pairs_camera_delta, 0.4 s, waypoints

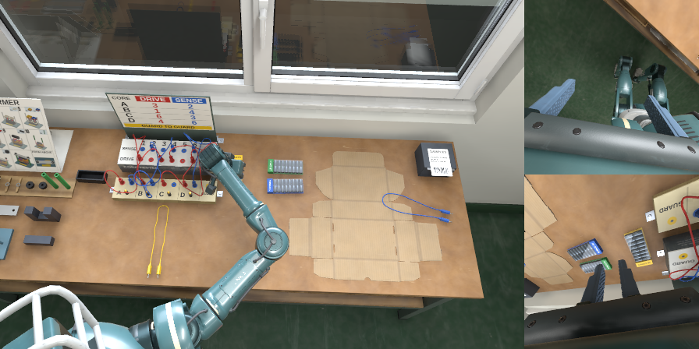R -87 1 1390, 27 25 93, -95 -10 30, 23. L -721 382 1007, -1 45 89, 94 -30 16, 110. Base. Camera 2196, 1 -45 -89

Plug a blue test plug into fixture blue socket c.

R: position x=+28 y=-6 z=+4 rotation rx=+8.7 ry=+16.1 rz=+20.3 | L: position x=+0 y=+0 z=+0 | base forward=+0 left=+0 turn_left=+0.0
